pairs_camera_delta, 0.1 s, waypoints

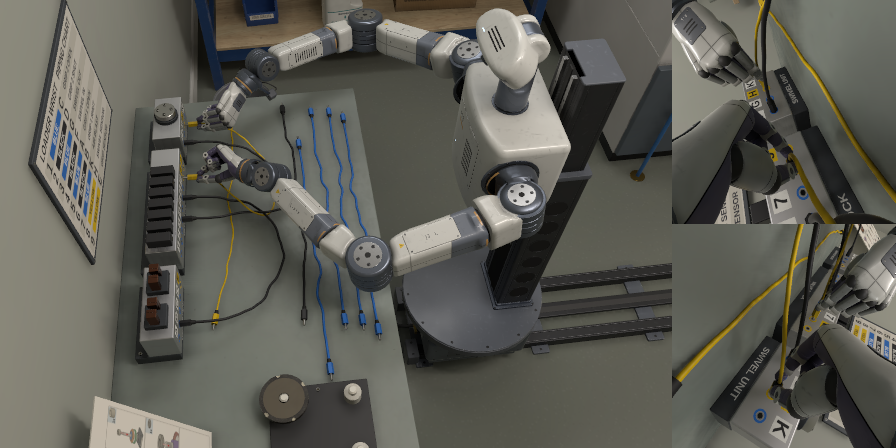R -355 -267 1720, -92 25 29, 10 89 -43, 0, tips 14 36 124, 16 56 126, 7 44 66, -10 41 59, -22 41 54. L -334 -122 1620, -91 33 25, 14 82 -56, 0, tips 14 -35 124, 16 -55 125, 7 -44 66, -10 -41 59, -21 -40 54. Base. Camera 1322, -2 -57 -82

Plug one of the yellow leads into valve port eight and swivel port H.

R: position x=-1 y=+0 z=+2 rotation rx=-0.3 ry=-3.6 rz=+1.1 grip=+1 thumb thumb_x=+0 thumb_y=+10 thumb_z=-3 index index_x=+1 index_y=-11 index_z=-3 middle middle_x=+0 middle_y=+1 middle_z=-2 ring ring_x=+0 ring_y=+1 ring_z=-2 little little_x=+1 little_y=+0 little_z=-1 | L: position x=-1 y=+1 z=+1 rotation rx=-0.7 ry=-2.6 rz=+3.6 thumb thumb_x=+1 thumb_y=-10 thumb_z=-3 index index_x=+1 index_y=+8 index_z=-3 middle middle_x=+0 middle_y=+0 middle_z=-1 ring ring_x=-1 ring_y=-1 ring_z=-2 little little_x=+0 little_y=+0 little_z=+0 | base forward=+0 left=+0 turn_left=+0.0
